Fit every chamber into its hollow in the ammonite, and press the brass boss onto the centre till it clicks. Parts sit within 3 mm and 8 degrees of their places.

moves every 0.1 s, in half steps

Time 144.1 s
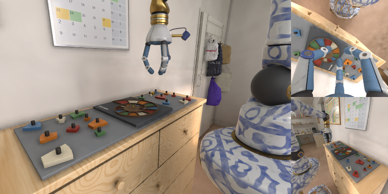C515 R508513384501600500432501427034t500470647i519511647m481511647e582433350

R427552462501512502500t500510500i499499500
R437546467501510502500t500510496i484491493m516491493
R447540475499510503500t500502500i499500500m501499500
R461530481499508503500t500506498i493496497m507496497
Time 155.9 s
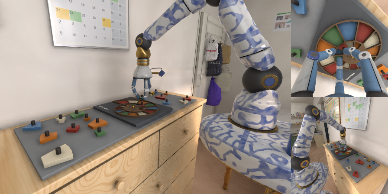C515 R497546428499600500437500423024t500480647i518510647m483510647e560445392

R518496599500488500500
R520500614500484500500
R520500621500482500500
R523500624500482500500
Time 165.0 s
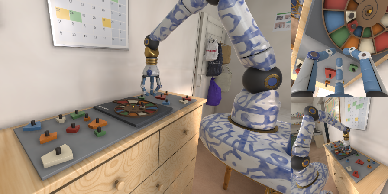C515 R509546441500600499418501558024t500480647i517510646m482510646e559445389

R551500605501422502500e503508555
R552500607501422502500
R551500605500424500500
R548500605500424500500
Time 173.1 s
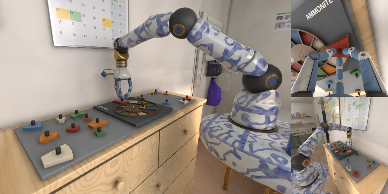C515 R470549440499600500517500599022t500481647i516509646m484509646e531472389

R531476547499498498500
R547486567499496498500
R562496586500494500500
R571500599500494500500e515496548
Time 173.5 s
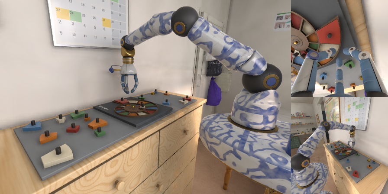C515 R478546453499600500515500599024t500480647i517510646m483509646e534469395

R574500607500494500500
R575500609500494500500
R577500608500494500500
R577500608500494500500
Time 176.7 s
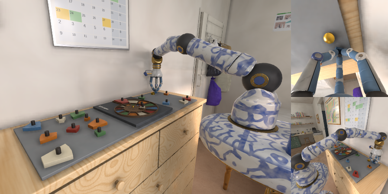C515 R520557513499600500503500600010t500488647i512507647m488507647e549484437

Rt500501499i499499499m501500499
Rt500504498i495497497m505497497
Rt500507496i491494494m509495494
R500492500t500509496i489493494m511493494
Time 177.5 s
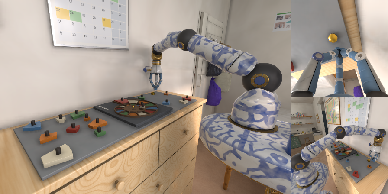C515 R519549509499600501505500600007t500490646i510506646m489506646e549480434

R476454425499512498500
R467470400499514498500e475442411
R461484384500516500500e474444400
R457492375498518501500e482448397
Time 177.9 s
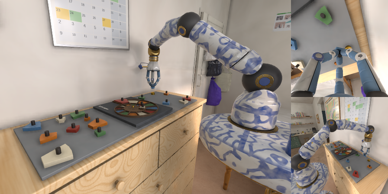C515 R512543488499600501515499599007t500490646i510506646m489506646e544468416

R457496375497520499500
R457500375499520498500
R457500375499520498500
R459498374499520498500
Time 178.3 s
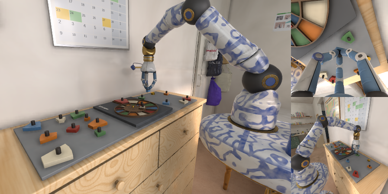C515 R503543462499600501530500596007t500490646i510506646m489506646e543459397

R459498374499518498500
R457500375500518500500e507482416
R458500379498518501500e507490423
R466504398497516499500
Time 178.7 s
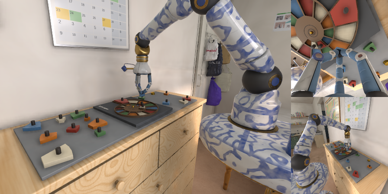C515 R494543436499600500542500591007t500490646i510506646m489506646e545455379

R473510424497512499500
R484520455500508500500
R492528477
R497524492
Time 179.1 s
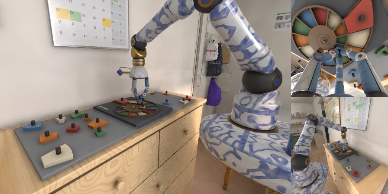C515 R491548427499600501546500589007t500490646i510506646m489506646e545455373

R499518498
R502510499498500501500
R502506499
hold
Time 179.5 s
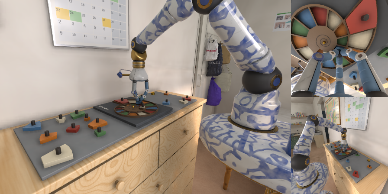C515 R491550427499600500546501589007t500490646i510506646m489506646e544456373

hold
hold
R498500501499500498500
R498504501
R497508499499500498500
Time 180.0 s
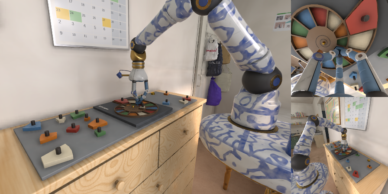C515 R491551427500600499546501589007t500490646i510506646m489506646e543457374

R500510500
R500510500
R500510500
R500508500
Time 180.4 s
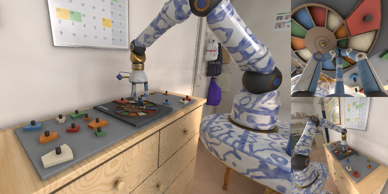C515 R491553427500600499546501589007t500490646i510506646m489506646e542458374

hold
hold
hold
R500502500t500504498i495497498m505497498
Rt500501500i499500500m501500500
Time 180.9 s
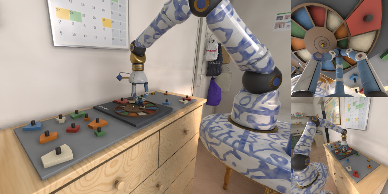C515 R491553427500600499546501589008t500489646i511506646m489506646e542458374

R500502500t500499500i501500500m499500500
Rt500498500i501501500m499501500
Rt500498499i502501499m498501499
Rt500497499i502501499m498501499
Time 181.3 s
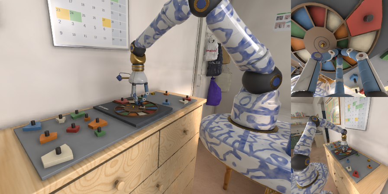C515 R491553427500600499546501589012t500487646i512507646m487507646e542458374

Rt500496500i503502500m496502500
Rt500496500m498501500
R500498500
R500486500
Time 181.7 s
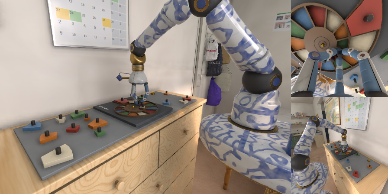C515 R491553427500600499546501589018t500483646i515509646m485509646e542458374

R502474503t500497500i503501500m498501500
R509466511500496500500
R516466523500492500500i502501500
R528476546500486500500
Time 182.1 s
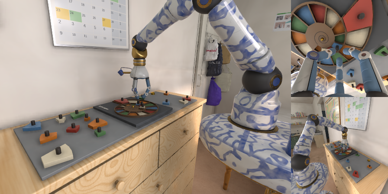C515 R493547431500600499543501590023t500480646i517509646m483509646e545455375

R543488568500480500500
R557496589500472500500e505494547
R565498601500468500500
R569502608502466499500
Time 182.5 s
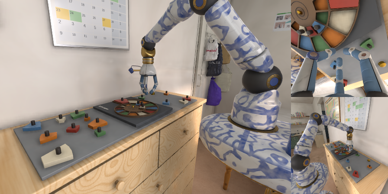C515 R505546449500600499524501597023t500480646i517510646m483510646e546454385

R570500609502466499500
R570500609500466500500
R569500608500466500500
R570500609501466502500
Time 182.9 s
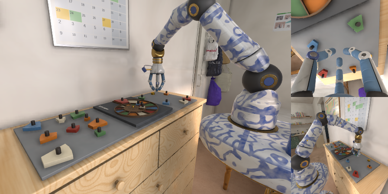C515 R519546472500600499499501600023t500480646i517510646m483510646e549455400

R569498608503466501500e513520573
R571500607502466499500e512526576
R566500603500468500500e517528575
R555500586501474502500
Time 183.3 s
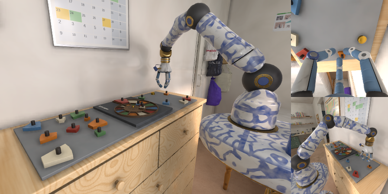C515 R533546494499600499476501597023t500480646i517510646m483510646e552459416

R543500565501480502500
R524502537503488501500
R512504518502494499500
R502504506
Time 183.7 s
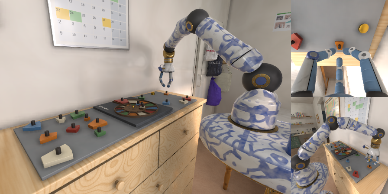C515 R538547501499600500469500595023t500480646i517510646m483510646e555463424

R499504503
R500504500
hold
hold
R499502498
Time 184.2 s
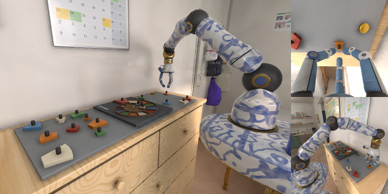C515 R538547501500600500469500595023t500480646i517510646m483510646e555463424

R499512498
R498522497
R498528497
R499532496
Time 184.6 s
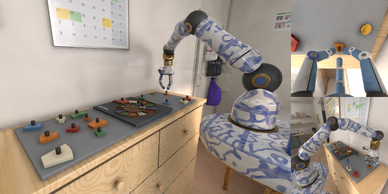C515 R538551500500600500469500595023t500480646i517510646m483510646e554464424

R501530497
R500522500t500502500i498499500m502499500
R500514500t500504500i496498500m503498500
R500508500m503498500
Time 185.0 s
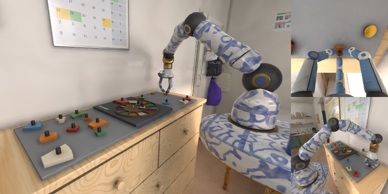C515 R538556500500600500469500595020t500482646i516509646m484509646e553465425

R500504500t500504500i496498500m504498500
Rt500504500i496498500m504498500
Rt500504500i496498500
Rt500504500i496497500m504498500
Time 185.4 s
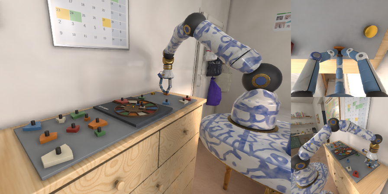C515 R537557500500600500469500595011t500487646i511507647m488507646e553466425

Rt500502500i496497500m504498500
Rt500502499i497498498m503498498
Rt500505497i493496495m506496496
R502492499t500508495i489494492m510494493
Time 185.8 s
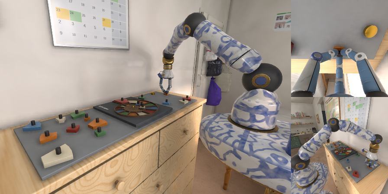C515 R537557500500600500469500595008t500488646i510506646m489506646e553466425

R501480497i490494494
R494464492500506500500
R483452482500514500500
R468450463500528500500
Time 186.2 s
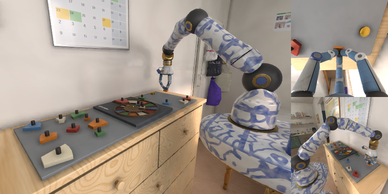C515 R535549497499600500475500597007t500488646i509505646m490506646e554463423

R453454445500540500500m509495495
R438470426500554500500e473482434
R429484415500564500500e467488426
R423494410500568500500e467494426
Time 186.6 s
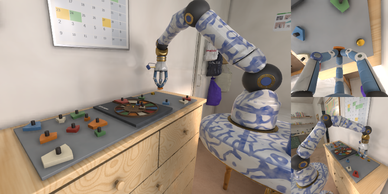C515 R524544484499600501509499600007t500488646i509505646m490506646e549459409

R425498408500570500500e470498429
R425500408497570499500e471502431
R423500407497570499500e472506432
R423500410500570500500e475510433
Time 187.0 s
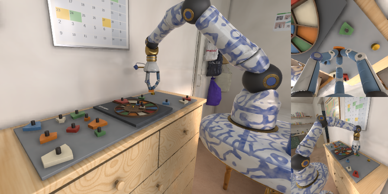C515 R508543465500600500556500583007t500488646i509505646m490506646e543459395

R422500408500570500500e475516433
R423498407500570500500e476518435
R423500407498570501500e478522438
R425500408498570501500e478524442
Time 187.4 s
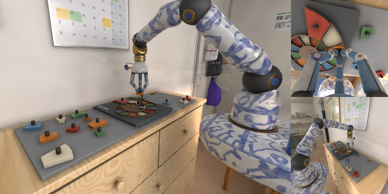C515 R492543446500600500589500546007t500488646i509505646m490506646e538462381

R427500412498568501500e479528447
R438504426500558500500
R452510443500544500500
R471518467499526503500
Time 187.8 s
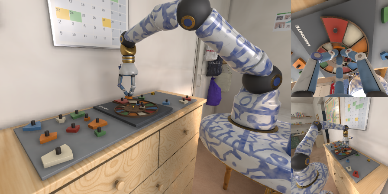C515 R479545429500600500600500504007t500488646i509505646m490506646e534468371

R486526483499514503500
R496524493
R500518500
R501512502
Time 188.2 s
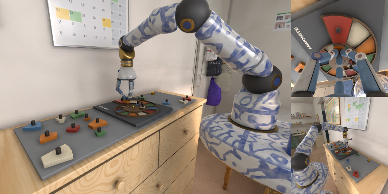C515 R477549428499600499600501500007t500488646i509505646m490506646e533470370

R501506502
hold
hold
R500502500
R499506503497500499500
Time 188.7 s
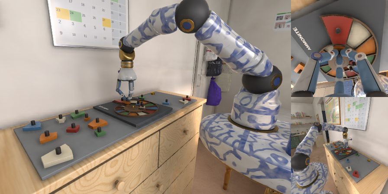C515 R477550428499600499600501500007t500488646i509505646m490506646e532470370

R501510504
R501512502498498501500
R502510499
R500510500
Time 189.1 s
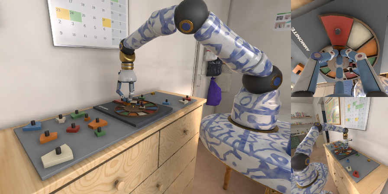C515 R478552428498600498600502501007t500488645i509505646m490506646e532471371

R498512501
R500500500
Rt500506498i493494496m510493494
hold
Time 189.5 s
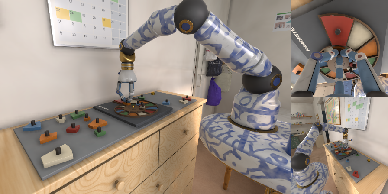C515 R478552428498600498600502501007t500488646i509505646m489506646e532471371

hold
hold
hold
R498496501
R500492500
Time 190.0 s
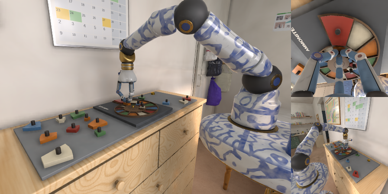C515 R477552428498600498600502501007t500488646i509505646m489505646e532471371

R500490500
R500492500
R500494500
hold
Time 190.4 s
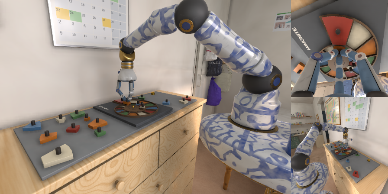C515 R477551428498600498600502501007t500488646i509505646m489505646e532470371

hold
Rt500508496
hold
hold
R501500502498500501500
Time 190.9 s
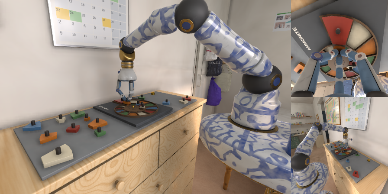C515 R477550428498600498600502501007t500488646i509505646m489505646e532470371

R501502502495498503500
R501504502495498503500
R501508502
R500510500
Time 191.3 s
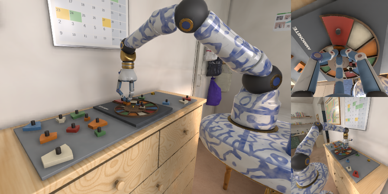C515 R477551428497600496600503502007t500488646i509505646m489505646e532470372

R500510500
R500508500
hold
hold
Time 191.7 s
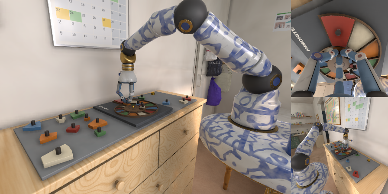C515 R477553428497600496600503502007t500488646i509505646m489505646e532470372

hold
R500500500t500504498i496497498m505497497
R500502500t500501500i499500500m501500500
Rt500499500i501500500m499500500
Rt500498500i501501500m499501500
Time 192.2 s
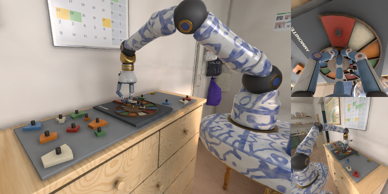C515 R477553428497600496600503502009t500487646i510506646m488506646e532470372

Rt500498499i502501499m498501499
Rt500497500i503501500m498501500
Rm498501500
R501496502i503502500
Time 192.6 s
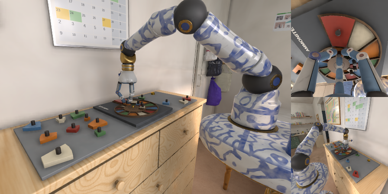C515 R477553428497600496600503502015t500484646i513507646m486507646e532470372

R501486502t500499500i503502500m498501500
R502476503500498500500t500497500i504503500m497502500
R505468511500492500500i503502501m497502501
R511466524500484500500
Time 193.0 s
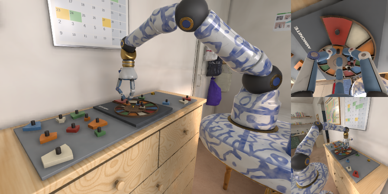C515 R478548430497600496600503506022t500481646i516509646m483509646e533469373

R521474549502468499500
R530488574502452499500t500499500
R537496595502438499500
R544498610504428499500e503502573
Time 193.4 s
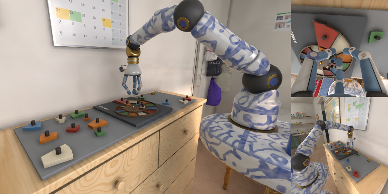C515 R485546446499600496591502542024t500480646i517510647m483509647e534467383

R549498614504424499500e504506574
R547500610504424499500
R540500596504436502500
R530500571504452502500
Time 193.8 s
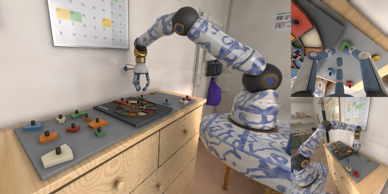C515 R494546468499600499561501579024t500480646i517510647m483510647e536468399

R518502541503472501500
R508504519500486500500
R503506508
R501506502
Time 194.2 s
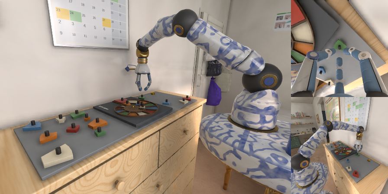C515 R495547472499600499553501585024t500480646i517510647m483509647e537469403

R500506500
hold
hold
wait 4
R502510499
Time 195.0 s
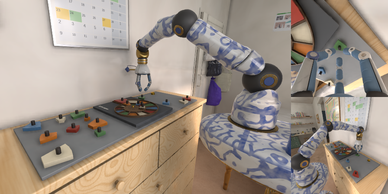C515 R495547472499600499553501585024t500480646i517510647m483509647e537469403

R502522499
R500530500
R500532500
R500528500501500502500
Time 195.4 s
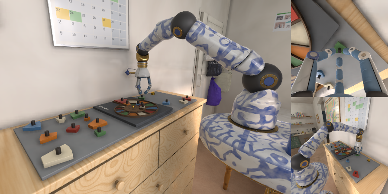C515 R495553472499600499553501585024t500480646i517510647m483509647e535471404

R502522499t500502500i497499500m503499500
R500514500t500504500i495497500m505498500
R500510500t500504500m505497500
Rt500504501i495497500m505497500
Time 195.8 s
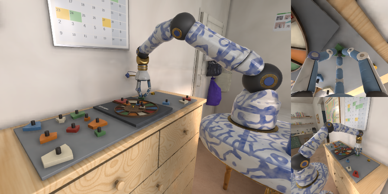C515 R495557472499600500553501585016t500483646i513508647m486508647e535472404

Rt500504501i495497500m505497500
Rt500505500i495497500m505497500
Rt500506499i499499499m501499499
Rt500502499i497498498m503498498
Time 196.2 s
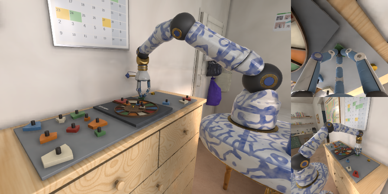C515 R495557472499600500553501585009t500487647i511506648m489506648e535472404

Rt500505498i493496496m508496496
R501498502t500507496i488493494m512493494
R500490500t500509495i487493493m513493493
R501480497
